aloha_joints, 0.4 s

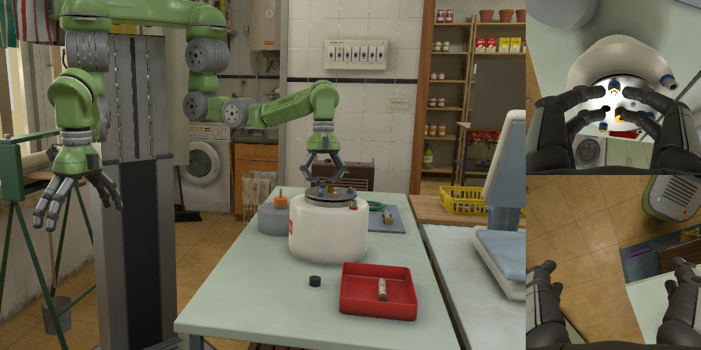R joints 23 0 72 42 63 -152 -72, 511 -379 207, 0 -1 -100, -38 92 -1, 126, tips 19 -86 139, 18 86 140, -18 86 139, -18 -86 139. L joints 15 -9 83 36 143 128 -6, 549 286 189, 15 -11 -98, 60 80 0, 20, tips 18 18 131, 18 -18 131, -18 -18 131, -18 18 131. Torso joints 765. Base. Camera 1479 -674 503, -76 61 -21, 62 78 1
[0.266, -0.163, 1.443, 0.623, 2.497, 2.228, -0.099, 0.16, 0.018, 0.018, 0.131, 0.018, -0.018, 0.131, -0.018, -0.018, 0.131, -0.018, 0.018, 0.131, 0.396, 0.004, 1.257, 0.737, 1.097, -2.648, -1.258, 1.00, 0.019, -0.086, 0.139, 0.018, 0.086, 0.140, -0.018, 0.086, 0.139, -0.018, -0.086, 0.139, 0.765, 0.000, 0.000, 0.000]

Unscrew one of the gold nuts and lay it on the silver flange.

[0.277, -0.042, 1.492, 0.363, 2.460, 2.345, -1.064, 0.17, 0.018, 0.019, 0.131, 0.018, -0.019, 0.131, -0.018, -0.018, 0.131, -0.018, 0.018, 0.131, 0.397, 0.003, 1.257, 0.738, 1.097, -2.647, -1.258, 1.00, 0.019, -0.086, 0.139, 0.018, 0.086, 0.139, -0.018, 0.086, 0.139, -0.018, -0.086, 0.139, 0.765, 0.000, 0.000, 0.000]
